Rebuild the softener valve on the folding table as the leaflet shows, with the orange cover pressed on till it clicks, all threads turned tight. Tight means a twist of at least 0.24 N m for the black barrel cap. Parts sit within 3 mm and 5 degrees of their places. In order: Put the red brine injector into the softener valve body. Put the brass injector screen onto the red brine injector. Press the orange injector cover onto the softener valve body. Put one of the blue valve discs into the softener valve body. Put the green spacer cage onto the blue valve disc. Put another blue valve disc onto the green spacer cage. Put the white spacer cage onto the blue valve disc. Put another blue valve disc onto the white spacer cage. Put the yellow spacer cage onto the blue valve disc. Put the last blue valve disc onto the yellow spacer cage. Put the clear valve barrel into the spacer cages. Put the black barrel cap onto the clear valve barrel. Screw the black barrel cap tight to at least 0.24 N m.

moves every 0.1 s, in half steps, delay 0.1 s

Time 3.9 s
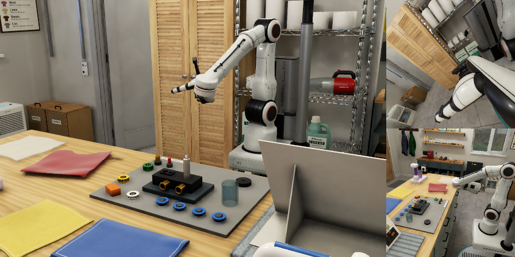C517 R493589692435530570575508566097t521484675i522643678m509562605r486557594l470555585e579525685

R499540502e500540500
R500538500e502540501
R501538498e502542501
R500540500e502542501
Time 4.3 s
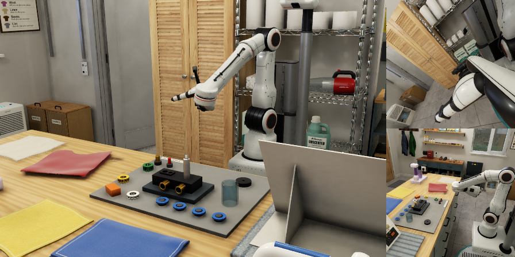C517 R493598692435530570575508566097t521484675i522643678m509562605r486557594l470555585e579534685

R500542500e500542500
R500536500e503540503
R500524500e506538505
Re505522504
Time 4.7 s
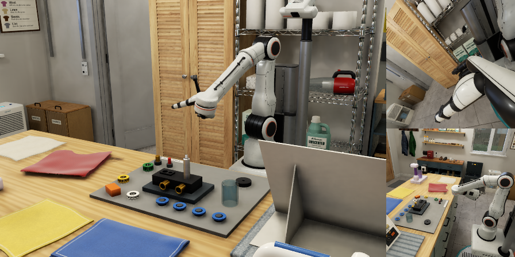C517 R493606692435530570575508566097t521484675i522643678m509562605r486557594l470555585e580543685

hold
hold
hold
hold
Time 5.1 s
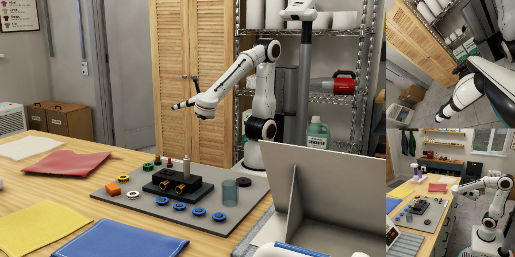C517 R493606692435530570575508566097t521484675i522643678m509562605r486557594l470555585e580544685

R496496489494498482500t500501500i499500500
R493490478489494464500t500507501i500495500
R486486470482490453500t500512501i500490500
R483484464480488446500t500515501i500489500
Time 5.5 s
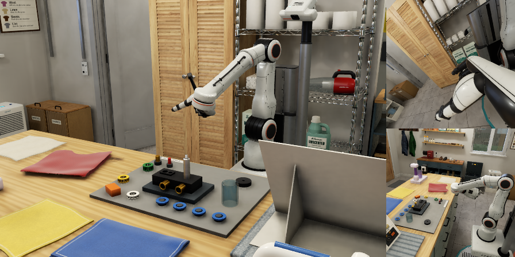C517 R492605687442550564572496569086t522492676i521636678m509562605r486557594l470555585e580544685

R481482460476484442500t500513500i500489499
R480482459471478441500t500512500i500489500
R480482462470474443500t500512500i500489500
R480484462467472446500t500512500i500487500
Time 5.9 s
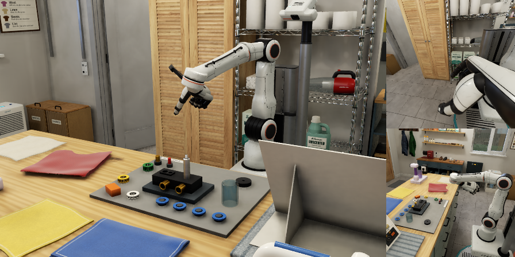C517 R489603678464583542556483581061t522509677i521621678m509562605r486557594l470555585e578544683

R478486461465468449500t500511500i500488500
R478488461464466453500t500510500i500488500
R478488461460462458500t500510500i500488500
R478488461457460461500t500510500i500488500
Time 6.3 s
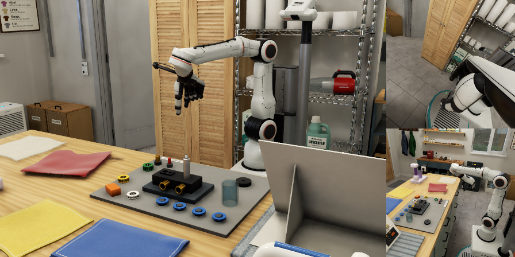C517 R485601667493599510529492595039t522523677i522605678m509562605r486557594l470555585e574544680

R478488458456456465500t500510500i500495500
R479492456454454471500t500504500i500499500
R479492456453454478500t501508499i501489498m500500499r500500498l500500498
R479492456452452483500t500501500i500497500m500500501r500501500l500500499
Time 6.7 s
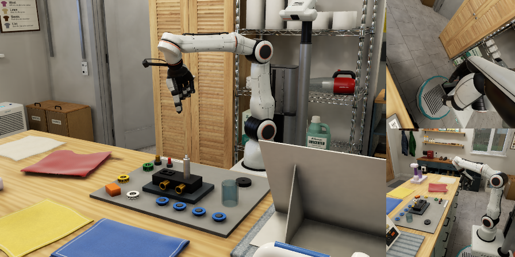C517 R482600656520596479498522597026t522532676i522598678m509562605r486557593l470556585e569544678

R481492455451450487500t500503500i500497500m500500501
R482494453450450494500t501516497i501487497m500500497r500501498l500500498
R483494452452450501500t499501500i499502500m500501500r500500501l500500501
R482494450451450508500t499497501
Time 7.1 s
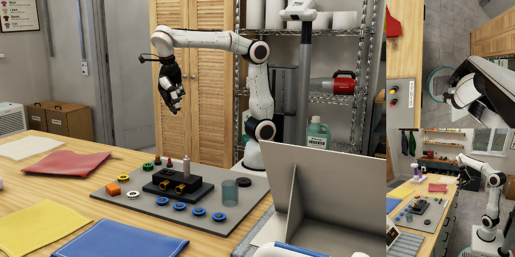C517 R478598645540582458466556576011t522543675i523588676m509562603r486558592l469555583e566544678

R483492449451452514500m500500502
R484492447452454519500l501500500
R486490446454454526500
R486490446456456533500
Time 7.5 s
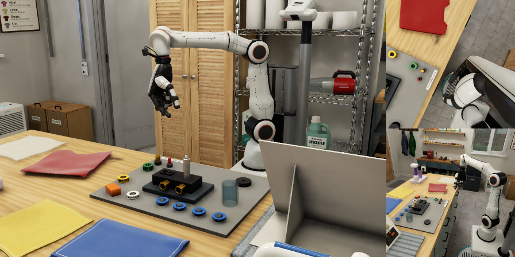C517 R475596633550570449436569534023t521535677i522597678m509562605r486557594l470555585e567544679

R488490443458458540500
R490490444462464544500
R490490444466468550500
R490490444469472555500
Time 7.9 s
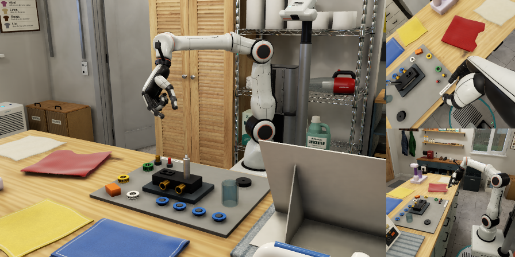C517 R471593620545571446413548491023t521535677i522597678m509562605r486557594l470555585e574544681

R493490447473476556500
R496490449477482554500
R498492459482490545500
R499496470487496534500
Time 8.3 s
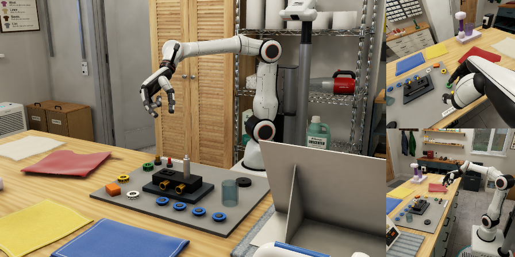C517 R468591609527576441405510470023t521535677i522597678m509562605r486557594l470555585e583544683

R500498484493500520500
R501502496496502507500
R503502500
hold
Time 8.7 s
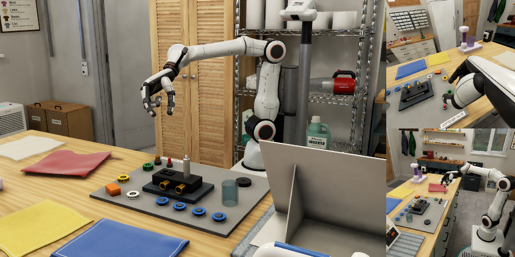C517 R468591606520577439405500469023t521535677i522597678m509562605r486557594l470555585e586544683

hold
hold
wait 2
R505516497
R509536492498500499500
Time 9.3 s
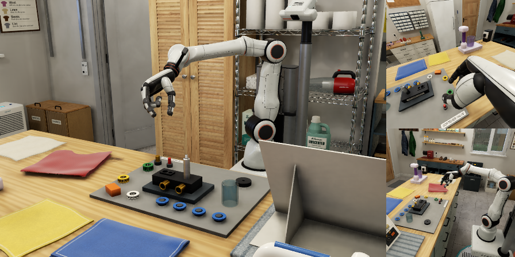C517 R468592606520577439405500469023t521535677i522597678m509562605r486557594l470555585e586544684

R512554489496502499500
R516566487496502499500
R520578486493504499500
R521584484491504498500
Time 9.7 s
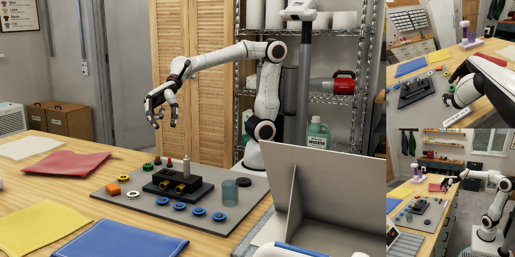C517 R471607603520574436405500470023t521535677i522597678m509562605r486557594l470555585e587545684

R523580485494504498500
R520568486496504499500
R517552486496502499500
R515536489
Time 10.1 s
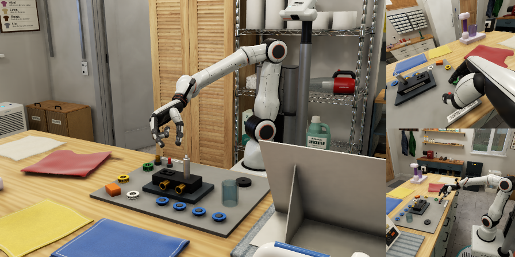C517 R476622599520571432404500472023t521535677i522597678m509562605r486557594l470555585e586544684

R511520493
R504504498500502500500
hold
hold
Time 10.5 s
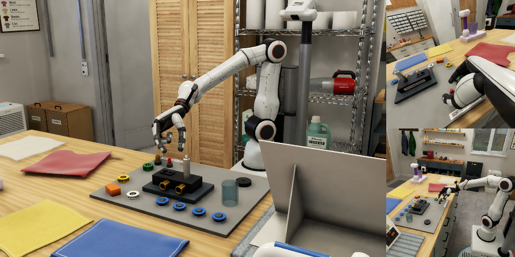C517 R477624598519571432404500473023t521535677i522597678m509562605r486557594l470555585e587544685

hold
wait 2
R490508497
R480520496
R483532496
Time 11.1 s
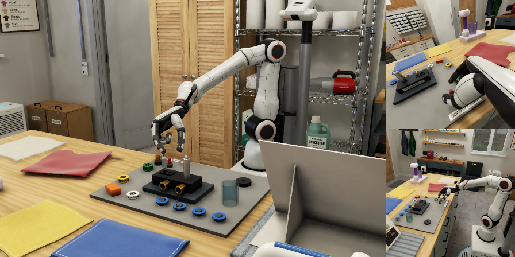C517 R475626598520571432404500473023t521535677i522597678m509562605r486557594l470555585e583544684

R490536497499500502500
R496532499
R499522502
R502510501
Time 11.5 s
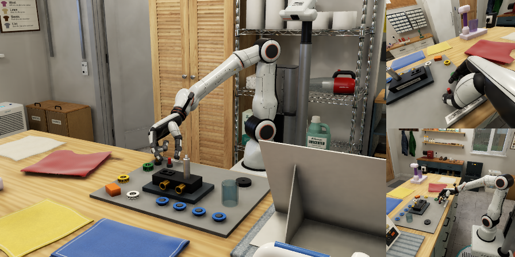C517 R473633597520570432404500472023t521535677i522597678m509562605r486557594l470555585e579544682

R502502501
hold
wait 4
Rt501506500i500496500
hold
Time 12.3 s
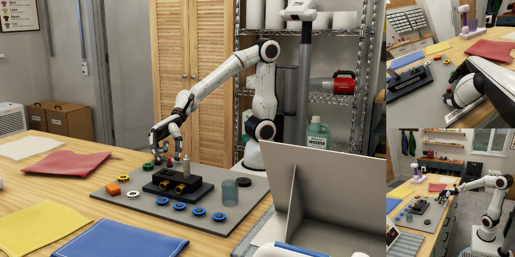C517 R473633597519570432404500472021t521537677i522596678m509562605r486557594l470555585e579544682

Rt500506500i500495500
Rt500505500i500495500
Rt500504500i500495500
Rt500505500i500495500
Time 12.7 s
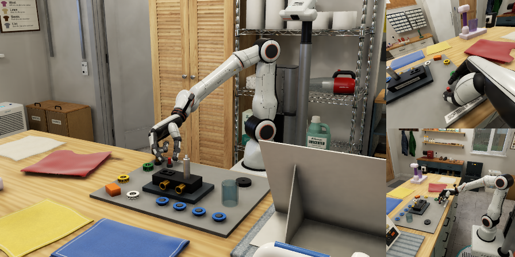C517 R473633597519570432404500472011t522544677i522590678m509561605r486557594l470555585e579544682

Rt499505500i500495500
Rt499505500i500495500
Rt500505500i501495500
Rt500505500i500495500
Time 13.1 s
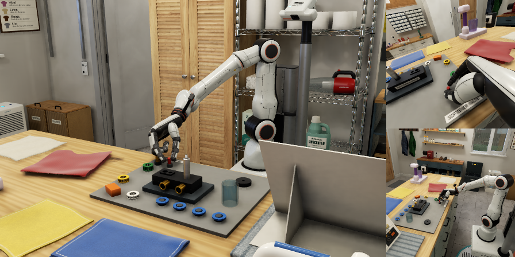C517 R473633597519570432404500472001t521550677i522584678m509562605r486557594l470555585e579544682

Rt500505500i500495500
Rt500501499i500498499
Rt500505498i501495498m500500499r500500498l500500499
Rt501509497i502492497m500500496r500500496l501500496
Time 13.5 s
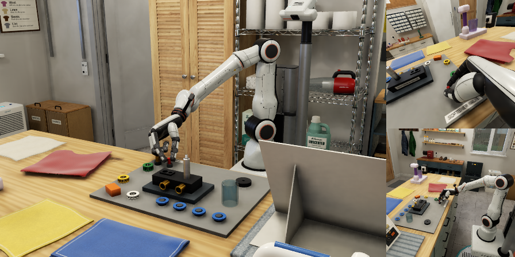C517 R473633597519570432404500472000t521551677i523581678m509562605r486557594l470555584e579544682

Rt501511497i501491497m500499495r500500496
Rm500500495r500500496l501501496
R500492500m500500495r500500496l501501496
R500478500m500500496r500500496
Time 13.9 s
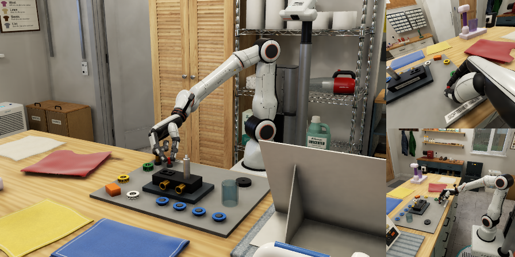C517 R473633597519570432404500473000t521552677i523581678m509562599r486557588l470556579e579544682

R502464491500498500500m500500496r500501496l500501497
R502454476500496500500m500500496r500501496l500501497
R502452454500494500500
R506454431500492500500m500500496r499501496l500501497
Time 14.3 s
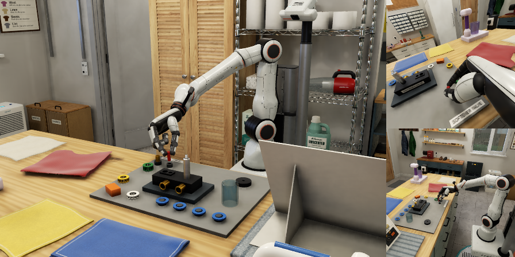C517 R474625593520570432404500471000t521553677i523581678m509562594r486558584l470557575e581544683

R506458416500490500500
R507462409500490500500m500501497r500502498l500501498
R506470410500490500500
R506480421499492502500m500502498r500502499l500501499
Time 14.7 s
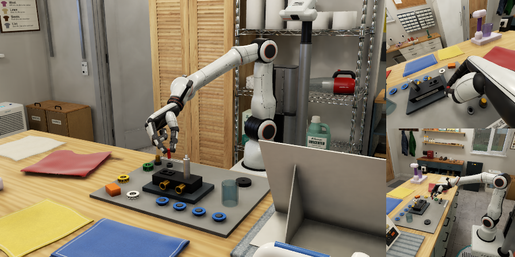C517 R475616573526571435407500463000t521553677i523581678m509563590r486560580l469559573e573544680

R506490434497494500500
R505496451
R502500470
R502500488
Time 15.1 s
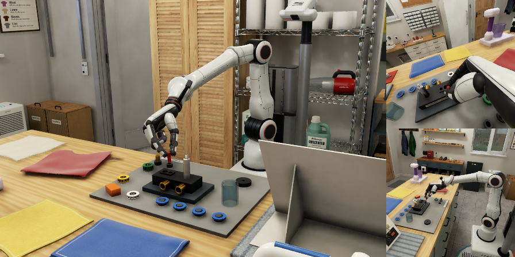C517 R476615561529571436408500460000t521553677i523581678m509565589r486561580l469560572e568544676

hold
hold
hold
hold
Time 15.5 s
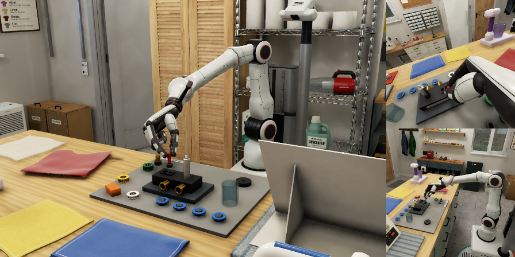C517 R476615561528571435408500460000t521553677i523581678m509565589r486561580l469560572e568544676

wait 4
R502496501
hold
R500498503
hold
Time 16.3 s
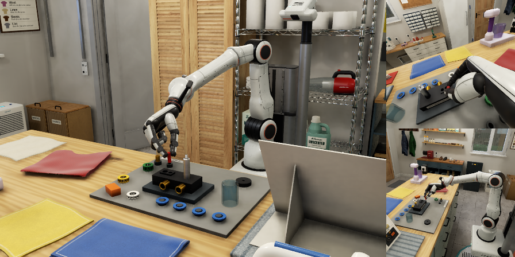C517 R476615561528571435408500460000t521553677i523581678m509565589r486561580l469560572e568544676

hold
R503500484
R504500467
R505504457
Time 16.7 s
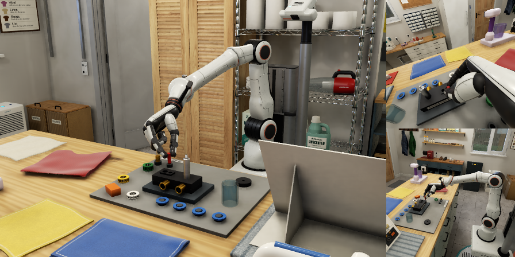C517 R476615557528571435408500460000t521553677i523581678m509565589r486561580l469560572e567544675

R506506456
R506508465
R504510480
R502508491
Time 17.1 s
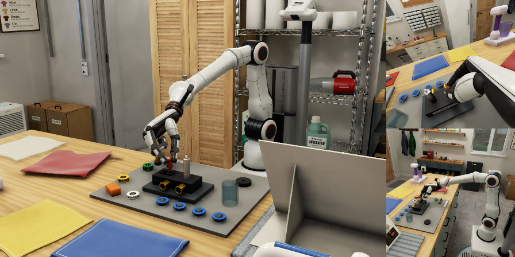C517 R477617549528571435408500460000t521553677i523581678m509565589r486561580l469560572e564545671

R500506497
R499506502
R500506503
R502508501
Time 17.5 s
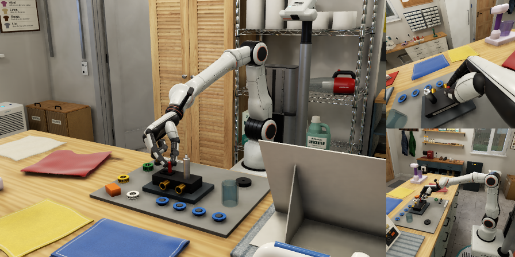C517 R477619549528571435408500460000t521553677i523581678m509565589r486561580l469560572e563545671

R502508501
R502506501
hold
hold
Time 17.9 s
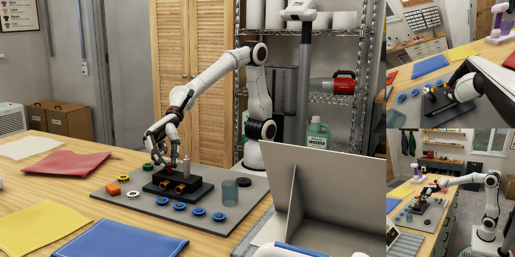C517 R477621549528570435408500460000t521553677i523581678m509565589r486561580l469560572e563545670

hold
R500504503
R500510503
R500514503
R502510501
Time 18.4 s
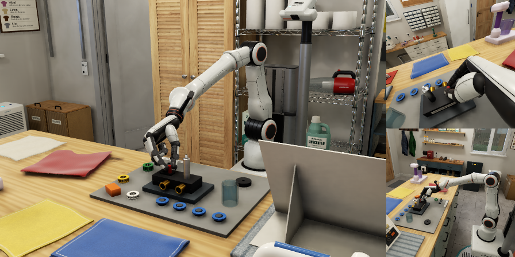C517 R477623549528570435408500460000t521553677i523581678m509565589r486561580l469560572e562545670

R502506501
hold
hold
Rt500505499i500496499
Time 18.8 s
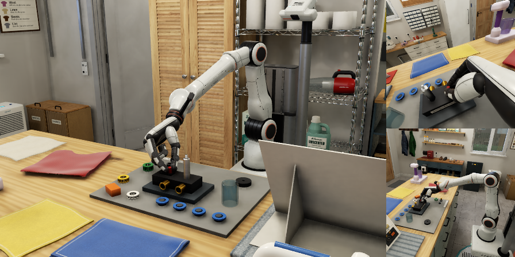C517 R477623549528570435408500460000t522553677i523581678m509565589r486561580l469560572e562545670

R500498500t499500500i500499500
Rt500499500i500501500
Rt500498500i500501500
Rt500498500i500502500
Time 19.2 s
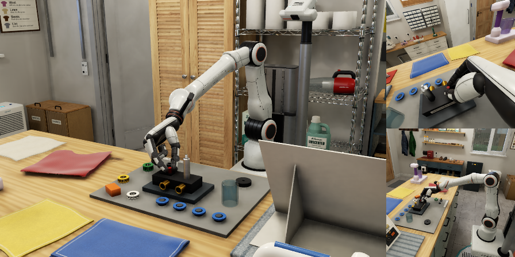C517 R477624549528571435408500460002t521550677i523582678m509565589r486561580l469560572e562545670

Rt500498500i499503500
Rt500492500i499509500m500497504r500499502l501498504
Rt500487500i499514500m500499505r500497509l500498504
Rt500488500m499499510l501497508
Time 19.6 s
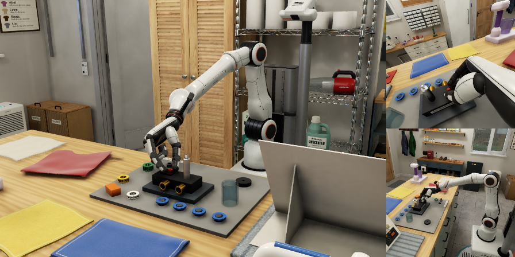C517 R477623549528571435408500460014t521542677i522591678m510562593r486559583l469558575e562545670

Rm499500507r500499504l500499505
Rm500500504r500500503l500500504
Rm500500503r500499504l501500502
Rm500500503l501500502
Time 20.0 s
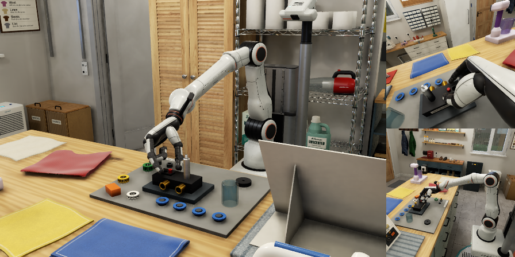C517 R477623549528570435408500460024t521535677i522598678m509562600r486557590l469557581e562545670

Rm500500503r500500503l501500502
Rm500500503l500500502
Rm500500503l500499502
R500490503m500500503
R500474506l501499501
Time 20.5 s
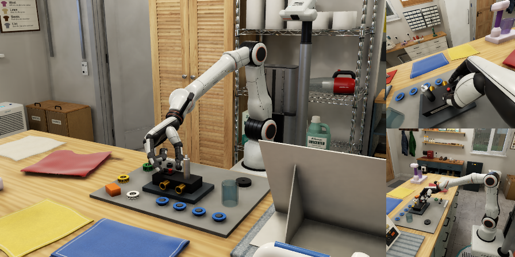C517 R477623549528570435408500460024t521535677i522598678m509562605r486557593l469556584e562545670

R499466523
R496470551
R491480579497498500500
R486492596496498499500
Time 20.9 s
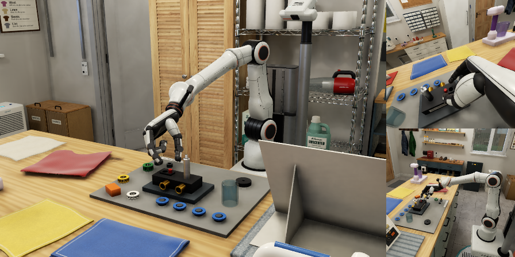C517 R476617557528570435408499460024t521535677i522598678m509562605r486557593l470555585e565545673

R486502603495498496500
R486508606495498496500
R486514606497500497500
R485518608497500497500
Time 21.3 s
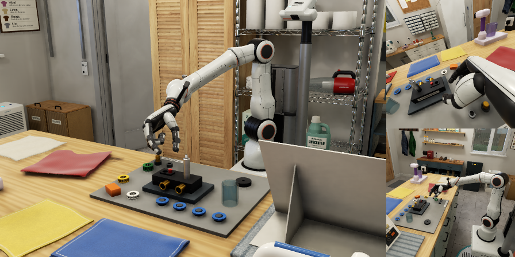C517 R473618579529567432408499460024t521535677i522598678m509562605r486557593l470555585e572544679

R487520599497498497500
R487522589497498497500
R490522576
R492518559500498497500
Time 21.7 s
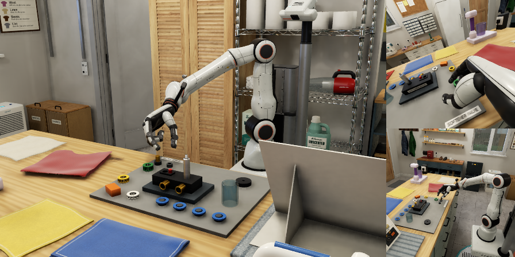C517 R470622602529565429408499461024t521535677i522598678m509562605r486557593l470555585e574544681

R496514536
R498508514
R500502503
hold
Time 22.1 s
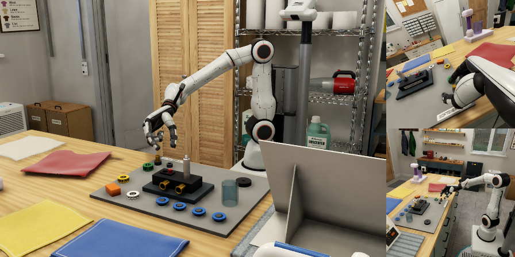C517 R470624607530564430408500460024t521535677i522598678m509562605r486557593l470555585e572544680

hold
hold
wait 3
R483504496
R465512489
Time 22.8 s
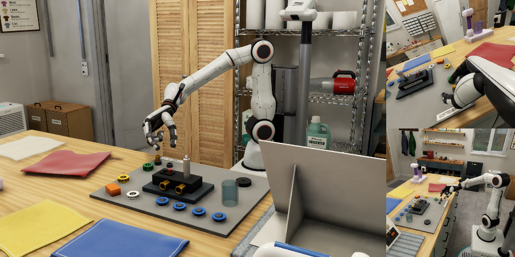C517 R469624607531564430408500460024t521535677i522598678m509562605r486557593l470555585e571544680

R461528488
R468538491
R483538496
R496528499
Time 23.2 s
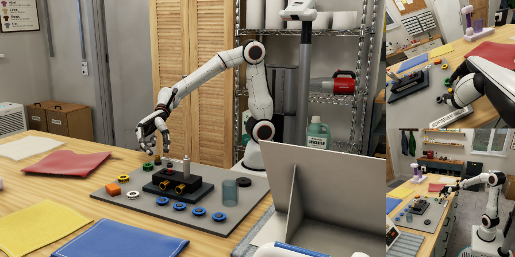C517 R461631604532564430409501459024t521535677i522598678m509562605r486557593l470555585e560545679

R503514500
R503504500
hold
hold
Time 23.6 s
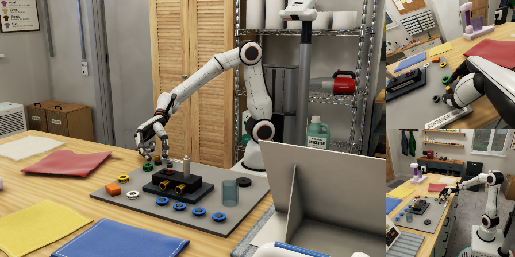C517 R461634604531564430408500460024t521535677i522598678m509562605r486557593l470555585e559545679

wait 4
Rt500504500i499497500
Rt500507500i499495500
Ri500495500
Rt500506500i500494500
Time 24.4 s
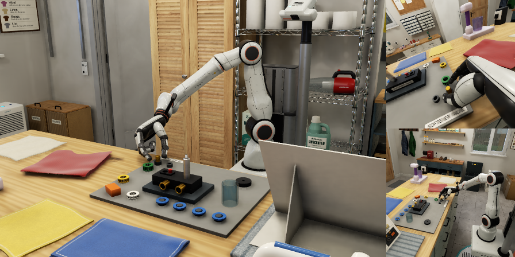C517 R461634604531564430408500460019t521539677i521596678m509562605r486557593l470555585e560545679

Rt500505500i500494500
Rt500505500i500494500
Rt500505500i501494500
Rt500505500i501494500
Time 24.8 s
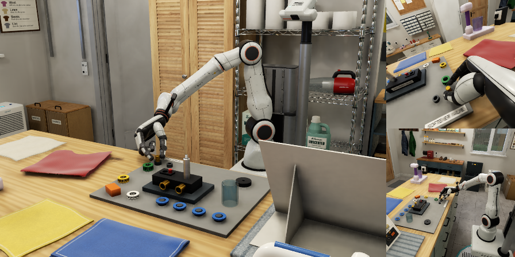C517 R461634604531564430408500460007t521546677i522587678m509562605r486557593l470555585e560545679

Rt500506500i501494500
Rt500502499i500498499
Rt500505498i500495498m500500499r500500499l500500499
Rt500509497i501492497m500499495r500500496l500500496
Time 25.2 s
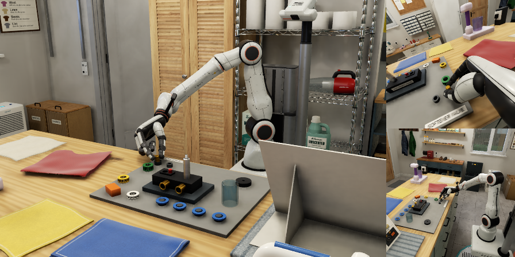C517 R461634604531564430408500460003t521549677i522584678m509562606r486557593l470555585e560545679

R500496500t501511497i502490497l501501496
R500486500m500500495r500500496l501501496
R501472498t501511497m500500495r500500496l501501496
R502460488r500500496
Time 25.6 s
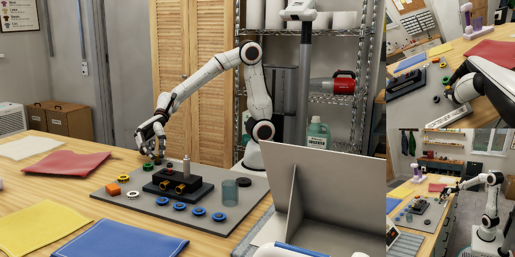C517 R461632604531564430408500460002t521549677i523583678m509562600r486557589l470556580e561545679

R505454473m500500496r499501496l500501497
R507456448t502511497m500500496r499501496l500501497
R507458430
R508464417m500500496r500501497l500501497
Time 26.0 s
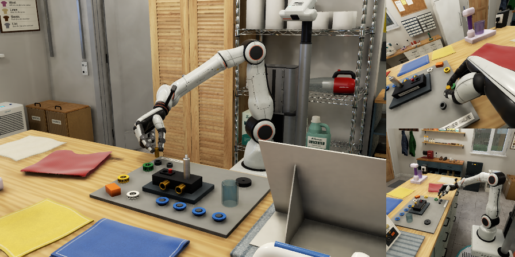C517 R462623596531564430408500460001t521550677i523583678m509562594r486558583l470557575e564544678

R507468411
R510474408m500501497r500502498l500501498
R510480411
R508486420i501491497m500502498r499502498l500501499
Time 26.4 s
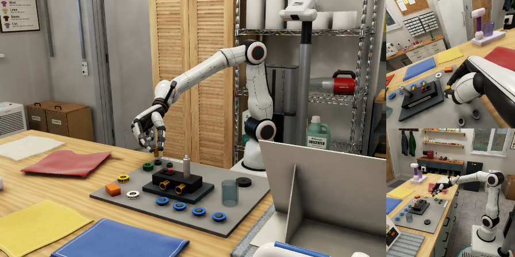C517 R463616576531565431409501459002t521550677i523583678m510562590r486559581l469559573e562545675

R506494434
R506498447
R504500461
R503500481
